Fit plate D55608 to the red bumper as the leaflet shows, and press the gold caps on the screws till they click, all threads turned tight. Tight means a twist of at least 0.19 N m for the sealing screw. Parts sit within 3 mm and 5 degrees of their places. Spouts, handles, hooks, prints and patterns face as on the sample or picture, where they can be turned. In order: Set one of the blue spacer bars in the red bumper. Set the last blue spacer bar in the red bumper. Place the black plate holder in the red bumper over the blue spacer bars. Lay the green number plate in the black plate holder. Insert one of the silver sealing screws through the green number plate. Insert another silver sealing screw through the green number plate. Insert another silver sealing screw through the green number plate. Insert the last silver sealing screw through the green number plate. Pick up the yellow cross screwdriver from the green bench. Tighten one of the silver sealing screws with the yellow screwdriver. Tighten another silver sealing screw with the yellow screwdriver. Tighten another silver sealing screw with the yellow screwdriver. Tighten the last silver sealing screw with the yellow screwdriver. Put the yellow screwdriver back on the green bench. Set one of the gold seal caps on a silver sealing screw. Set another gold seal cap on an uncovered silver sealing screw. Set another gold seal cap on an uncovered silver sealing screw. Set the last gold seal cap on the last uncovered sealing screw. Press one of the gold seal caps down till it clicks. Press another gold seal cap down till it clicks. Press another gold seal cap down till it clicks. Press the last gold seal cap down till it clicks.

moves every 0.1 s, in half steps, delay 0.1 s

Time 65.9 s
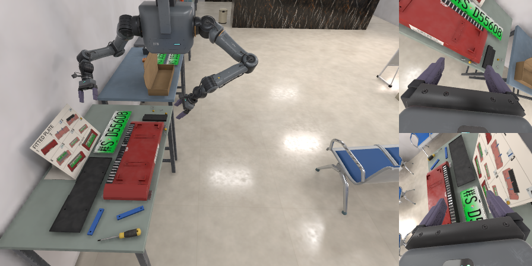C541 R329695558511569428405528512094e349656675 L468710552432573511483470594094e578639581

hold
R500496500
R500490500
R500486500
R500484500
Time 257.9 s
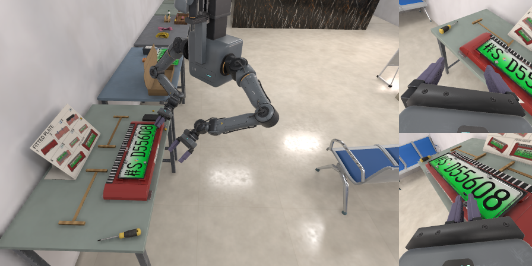C541 R431743556451541423416499554015e421696666 L472724468433553448438499578094e586656472

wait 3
R497500492
R493502483
R487504473
R480504463499500502500
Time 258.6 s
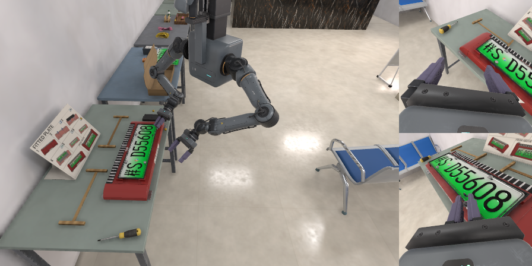C541 R431744555451541423416499554015e421696665 L472724468433553448438499578094e586656472

R480506461
R481508462
R482506469502500501500
R487506478
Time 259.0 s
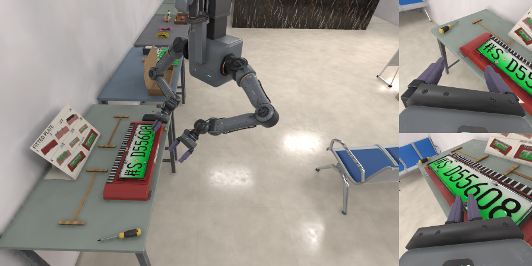C541 R426745546450540423416499554015e420697659 L472724468433553448438500578094e586656472

R493506487
R498504495
hold
hold
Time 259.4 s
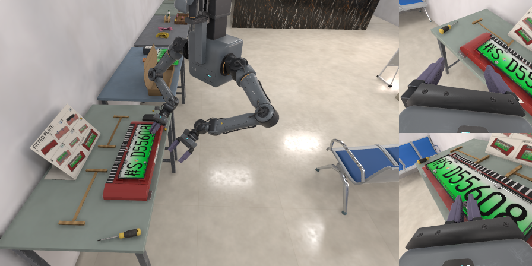C541 R424746543450541423416498554015e420698657 L471724468433553448438499578094e586656472

hold
R498504499
R498506499
R500506500
R502506501
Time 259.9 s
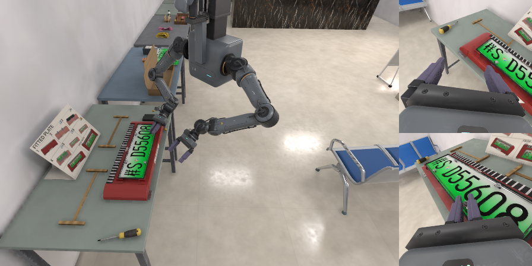C541 R424747543450541423416498554015e420698657 L471724468433553448438499578094e586656472

R502508501
R500510500
R500510500
R500508500
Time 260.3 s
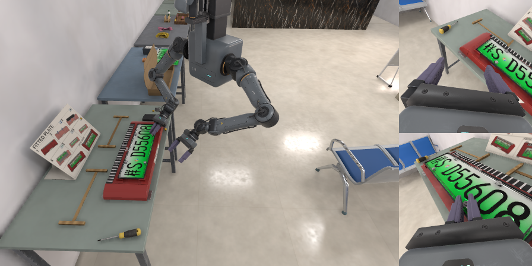C541 R424749543450541424416498554015e420698657 L471724468433553448438499578094e586656472

hold
hold
hold
R500500500500500500511
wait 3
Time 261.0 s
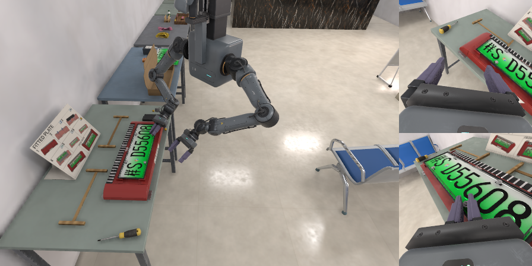C541 R424750543450541424416498554015e421698657 L471724468433553448438499578094e586656472

hold
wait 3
R500494500
R501484503
R502468505e490492502
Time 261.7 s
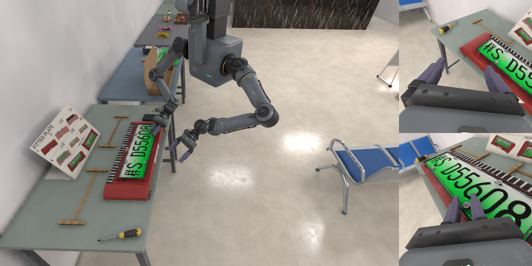C541 R424749543450541424416498554026e421698657 L471724468433553448438499578094e586656472

R502452505e487488503
R503434504e487486507
R501418503e486484506
R500406500e486484502
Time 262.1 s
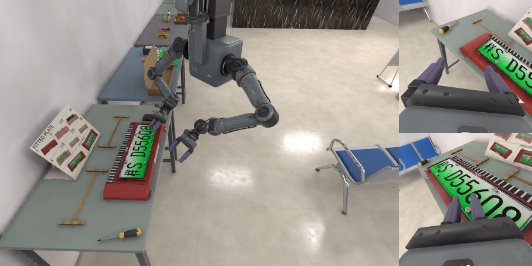C541 R425739544450541424416498554026e418696658 L471724468433553448438499578094e586656472

R500402500e488488496
R500412500e490492493
R500426500e492496489
R500448500e496498489
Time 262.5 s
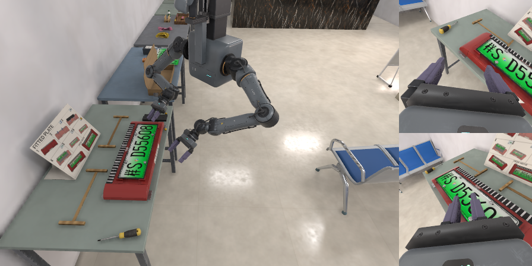C541 R425718544450541424416498554026e415693658 L471724468433553448438499578094e586657472

R500468500
R498484499
hold
R501500498
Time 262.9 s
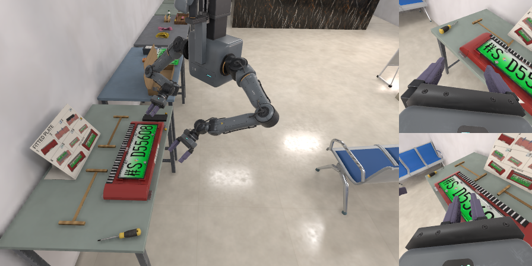C541 R425710544450541424416498554026e414692657 L472724468433553448438500578094e586656472

hold
R500500500
B500500499
B502499493
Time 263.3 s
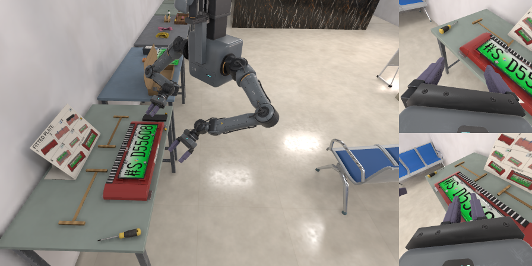C541 R425710544450541424416498554026e414693656 L472724468433553448438500578094e586656472

B505497482
B509495469
B512494457
B515492447
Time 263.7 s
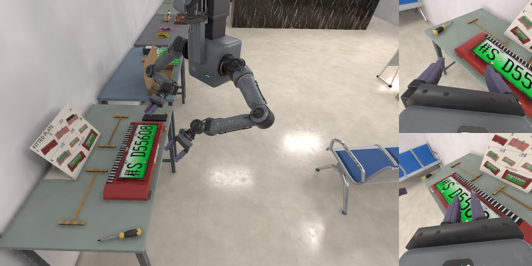C541 R420710549446541426419498558026e415693662 L463724470431553451442500582094e576656469

B517490439
B519489432
B520488427
B520488425
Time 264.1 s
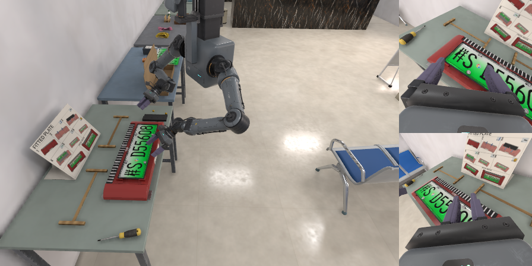C541 R404710567434541437431498572026e419693679 L431724482423553465458499591094e543656460

B520488426
B520488428
B519489433
B517491440
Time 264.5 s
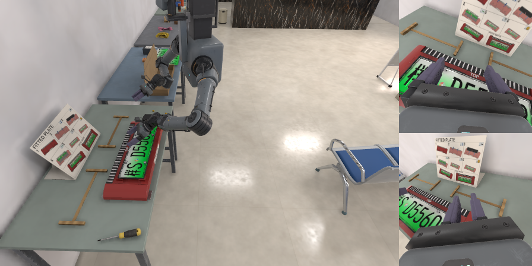C541 R389710593421541454449498586026e429692699 L396724504417553483480500598094e500656457

B514492449
B511494459
B508496471
B505498483
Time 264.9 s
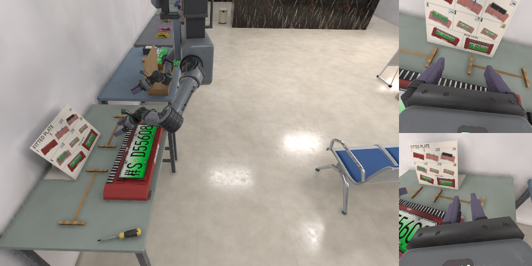C541 R382710614415541467463498593026e439692711 L375724525415553497496499600094e470656461

hold
hold
hold
hold
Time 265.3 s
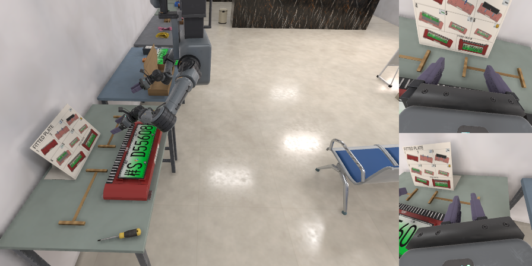C541 R381710617414541470466498594026e441693713 L371724529415553499499500600094e464656463

hold
hold
Le512512499
Le522526500
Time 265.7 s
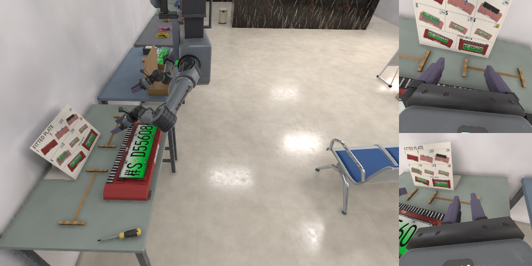C541 R381710617414541470466498594026e441693713 L371724529415553499499499600094e464656463

Le524528501
Le521526502
Le521526502
Le521526504
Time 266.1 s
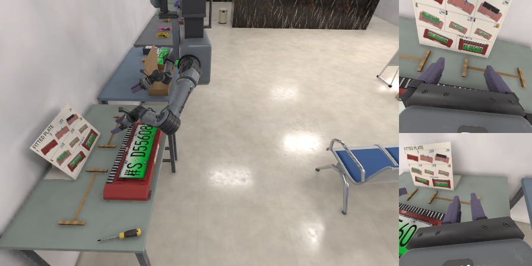C541 R381710617414541470466498594026e441693713 L371724529415553499499499600094e469662463

Le520526505
Le521526506
Le521528506
Le519526507
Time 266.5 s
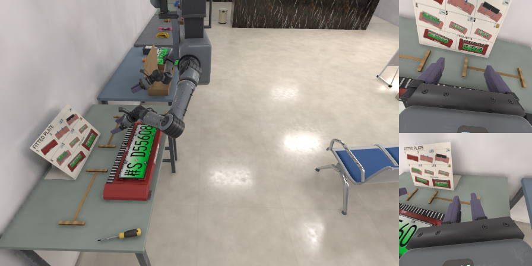C541 R381710617414541470466498594026e441692713 L371724529415553499499499600094e474668464

hold
hold
hold
hold
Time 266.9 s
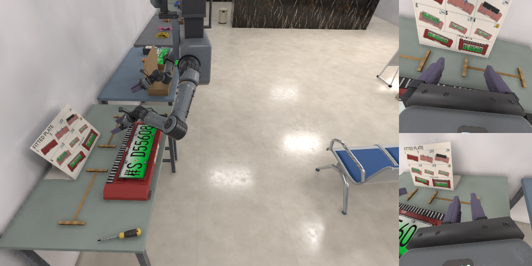C541 R381710617414541470466498594026e441693713 L371724529415553499499500600094e476671465

hold
R500492500e479488498 L504500488500500500468
R497482501e462474496 L510500476
R487470507500502500500e465472503 L517500457500498500500
R478462518499504497500 L523502440
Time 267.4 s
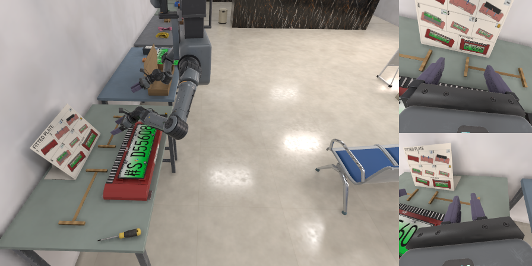C541 R381708617414541470466498594026e437690713 L372724526415553499499500600094e478669463

R466458528500506496500 L528504427501498498500
R453458537500508496500 L531504421501496498500
R455464536499508497500e495418558 L524502434
R468476533499506497500e507428553 L519502454
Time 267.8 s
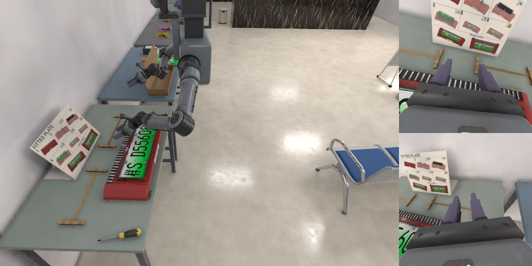C541 R373699623414543473470499595026e433679719 L378725511416554497496499600062e486658458

R473484527500506496500e525454544 L514502462498498499500
R476488526500506496500e530476533 L513502464
R478488527499504497500 L513500464500498500500
R477486529499504497500 L515500461
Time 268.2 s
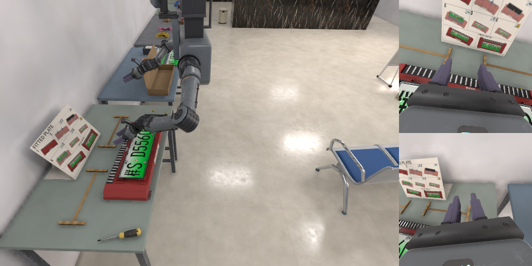C541 R366694630413544478475499597026e437668729 L382725502416554496495500600062e491651457

R474484534500506496500 L517502457
R473482540502508496500e501512494 L517502453500498500500
R472480542502508496500e492504494 L518502451
R472476551501508494500e484486496 L522504442501498498500
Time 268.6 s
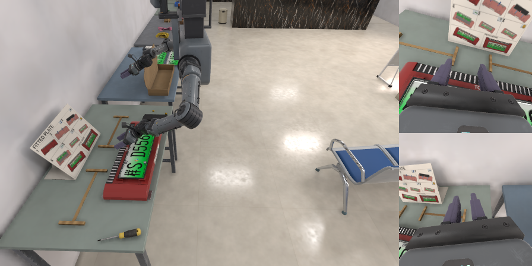C541 R360690637413546482480500598026e439669730 L385725492416554495494499600062e495644456

R470462572501512494500e484468505 L529504425501496498500
R475456590501516494500e495454515 L534504410
R485452596501516494500e508440524 L537504404498496499500
R494454591501514494500e520440528 L537504404499496497500
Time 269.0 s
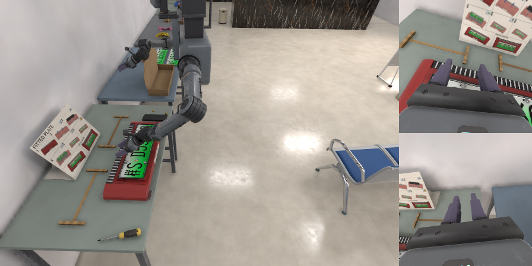C541 R354682652413549490488500599026e437662732 L392726476416555494492499600062e499635455

R504460581501514494500e523450530 L537504404501496498500
R508470564500512496500 L538502403500496500500
R508480542501508498500 L537502404498496499500
R505492525501504498500 L536504406498496499500
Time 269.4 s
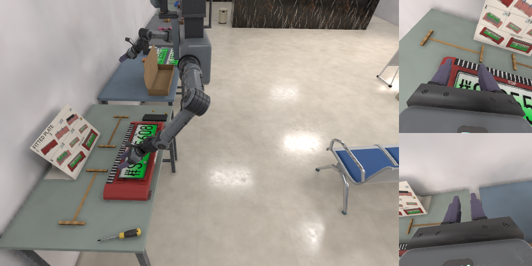C541 R354673670415552498498500600026e442651738 L400727455417555491489499599062e502627456

R502496510 L537504404501496498500
L535502403501496498500
L536504402498496499500
L537504404500496500500
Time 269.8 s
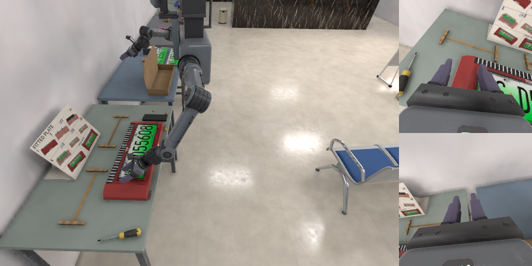C541 R355672673415553500500500600026e444649739 L408727434418556489486499599062e503625456

L538504407500496500500
L537504404498496499500
L535504403498496499500
L537504404501494498500
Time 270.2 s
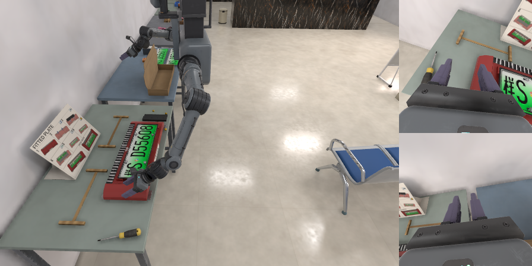C541 R355672673415553500500500600026e444649739 L416728413419556487484500599062e503628456

L536504406
L535504412498496499500
L531504426498496499500
L522502442
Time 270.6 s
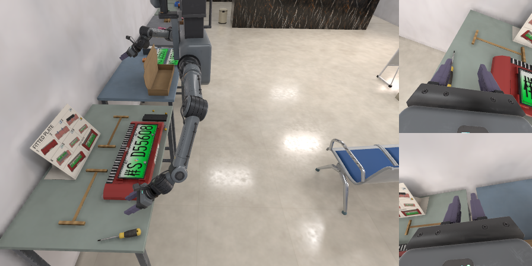C541 R355672673415553500500500600026e444649739 L424729392420557485481500598062e500637455

L514502458500498500500
L508502475
hold
hold
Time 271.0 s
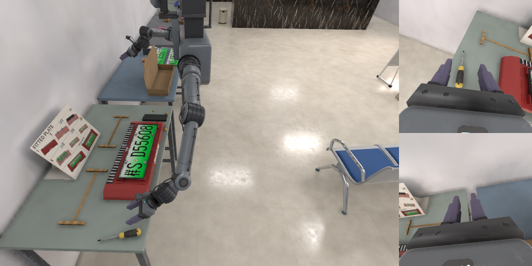C541 R355672673415553500500500600026e444649739 L428730382420558484480500598062e498645456

hold
hold
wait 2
L503500499
hold
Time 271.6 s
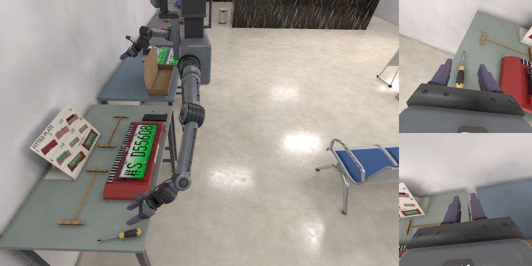C541 R355672673415553500500500600026e444649739 L428730382420557483480500598062e498645456

hold
hold
R500502500 L500502500
R500512500e500512500 L500512500e500510500
R500526500e498528499 L500526500e500524500
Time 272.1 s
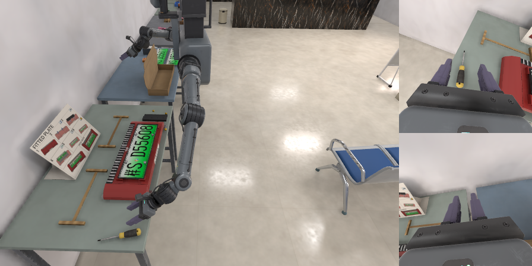C541 R355672673415553500500500600026e444649739 L428730382420557483480500598062e498646456

R500540500e500540500 L499540502e500538500
R500550500e505542503 L500548500e497548501
R500552500e507542504 L500552500e497552501
R502544501e504540502 L500544500e500544500
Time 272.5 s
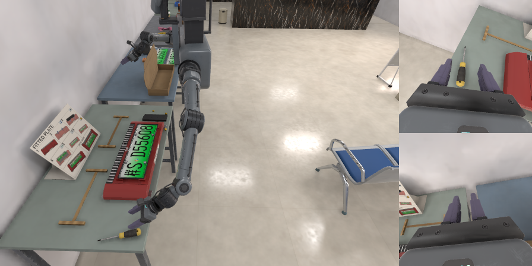C541 R355682673415553500500500600026e444656739 L428740382420558483480500598062e498654456

R500538500e500540500 L501540498e500538500
R500538500e498540499 L500538500e500536500
R499540502e500540500 L500540500e500538500
R499542502e500542500 L500542500e500542500
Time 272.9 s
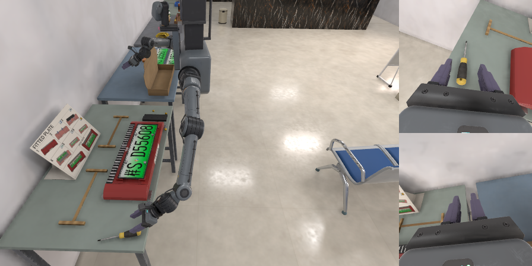C541 R355691673415553500500500600026e445665739 L428749382420557483480500598062e498664456

R500544500e500544500 L500544500e500542500
R501542498e498544499 L500540500e500538500
R500532500e495542497 L500532500e503530499
R500518500e493530496 L498518499e505516498
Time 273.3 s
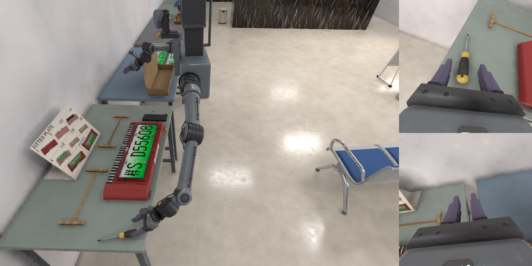C541 R355700673415553500500500600026e445675739 L428758382420558483480500598062e498673456

L501506498e501506498
hold
hold
hold
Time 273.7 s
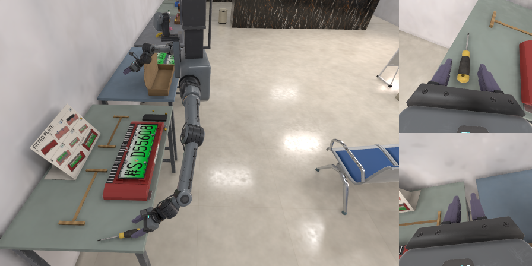C541 R355701673415553500500500600026e444678739 L428759382420557483480500598062e498675456

hold
hold
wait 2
L494506499500500500496
L486514497
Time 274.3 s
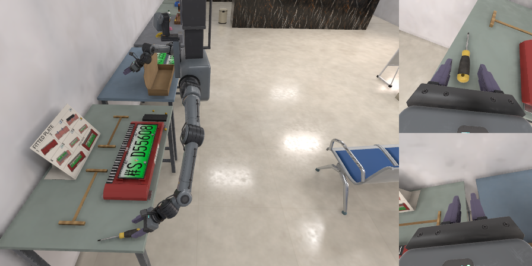C541 R355702673415553500500500600026e444679739 L428759382420558483480500598062e498675456

L479526498
L477534497
L483536498
L490530497
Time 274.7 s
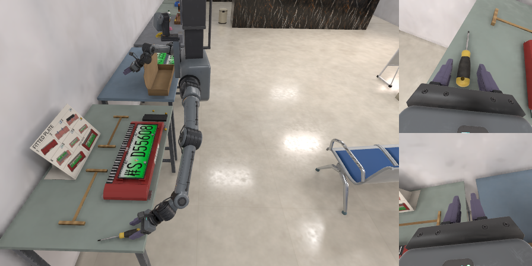C541 R355702673415553500500500600026e444679739 L424765382420558484480500598058e495682457

L495522497
L498512499
hold
L501502498
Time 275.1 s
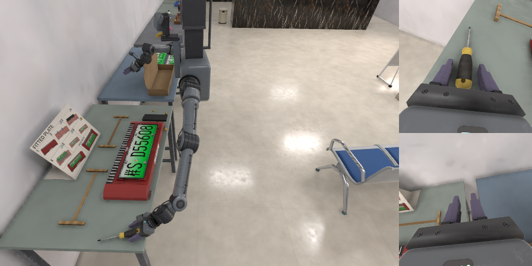C541 R355702673415553500500500600026e444679739 L423769381420557484480500598058e492690459

hold
hold
L500500500500500500460
L500500500500500500460
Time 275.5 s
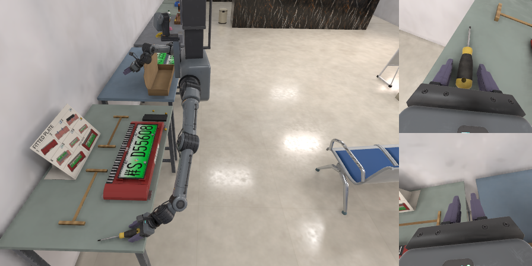C541 R355702673415553500500500600026e444679739 L423770381420558483480500598058e492690459

L500500500500500500460
hold
hold
L500500500500500500460
L500500500500500500467
